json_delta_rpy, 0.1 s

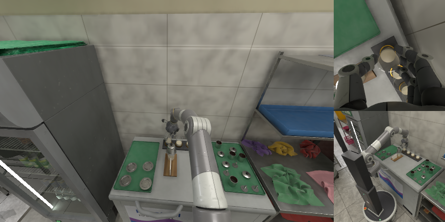R 828 -46 117, 20 15 -97, 69 -72 3, 52, tips 0 -41 175, 30 19 178, 0 34 177, -30 20 178. Base. Camera 28 138 902, 83 -17 -53, -20 -98 0

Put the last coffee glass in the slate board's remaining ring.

{"arm": {"position": {"x": 0.1, "y": 0.5, "z": -7.1}, "rotation": {"roll": 0.2, "pitch": 0.0, "yaw": 0.0}, "grip": 0.24}}
